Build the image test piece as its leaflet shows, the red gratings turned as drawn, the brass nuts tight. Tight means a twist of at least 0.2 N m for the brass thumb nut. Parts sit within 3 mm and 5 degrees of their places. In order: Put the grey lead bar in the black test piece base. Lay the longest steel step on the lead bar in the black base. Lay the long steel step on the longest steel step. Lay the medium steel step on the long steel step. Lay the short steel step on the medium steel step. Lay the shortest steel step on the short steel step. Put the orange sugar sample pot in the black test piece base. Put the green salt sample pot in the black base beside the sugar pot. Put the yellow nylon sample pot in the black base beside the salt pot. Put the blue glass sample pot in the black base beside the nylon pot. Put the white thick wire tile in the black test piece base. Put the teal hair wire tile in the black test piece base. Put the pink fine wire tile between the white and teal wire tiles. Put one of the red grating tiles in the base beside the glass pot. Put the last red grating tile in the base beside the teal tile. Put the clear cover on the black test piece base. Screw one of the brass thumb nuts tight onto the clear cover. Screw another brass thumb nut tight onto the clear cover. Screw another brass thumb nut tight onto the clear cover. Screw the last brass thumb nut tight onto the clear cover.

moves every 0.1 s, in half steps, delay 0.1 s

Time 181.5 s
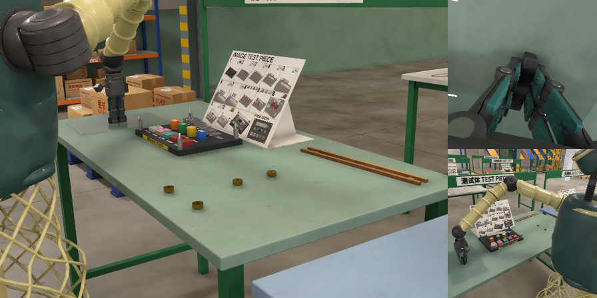C516 R393610762500600501453500588016e441483676

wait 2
R500496500
R500484500
R500468500
R500448500
R500434498e513468485
R500454498e511482491
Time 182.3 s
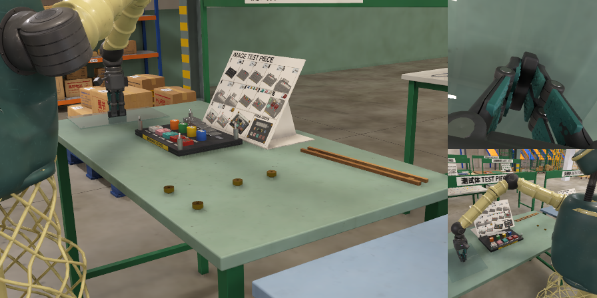C516 R393602762500600501453499588016e441480674

R500482500e504494498
Re498502502
hold
R500494498
R506478494500506500500
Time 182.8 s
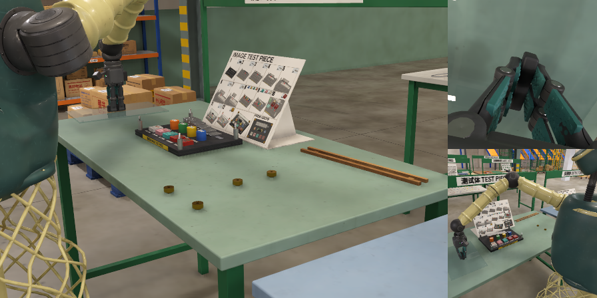C516 R393598762500600500453500588016e442477673

R515462485500512500500
R539452461500524500500
R567452435500538500500
R586466417498548500500
R591480411498554500500
